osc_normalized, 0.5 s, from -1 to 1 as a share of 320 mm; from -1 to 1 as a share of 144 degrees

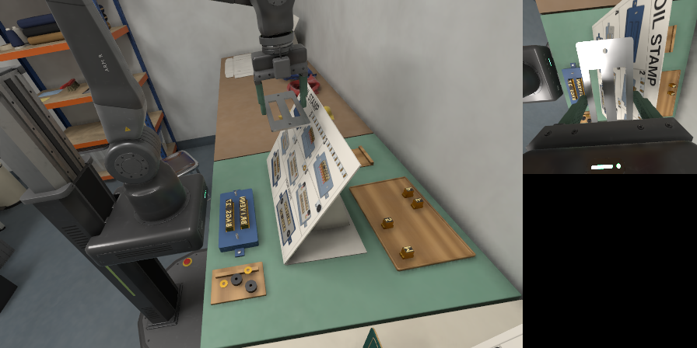R 443 -5 284, 1 0 -100, 100 0 1, 84. Base. Camera 370 -568 541, -1 78 -62, 98 -10 -14

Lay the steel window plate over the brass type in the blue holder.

[-0.240, -0.104, -0.296, 0.000, 0.000, 0.000, -0.34, 0.000, 0.000, 0.000]
